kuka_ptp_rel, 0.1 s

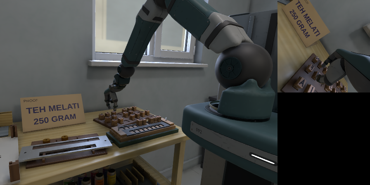R joints 89 44 101 -2 -13, 83 -612 92, -13 -3 -99, 20 -98 0, 18, tips 15 24 124, 15 70 125, 7 43 74. Torso joints 626. Base. Camera 496 212 365, -56 -80 -20, -82 57 5

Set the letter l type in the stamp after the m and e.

PTP_REL {A1 -0.02, A2 2.25, A3 -4.68, A4 2.31, A5 -0.51}
GRIP(17.8)
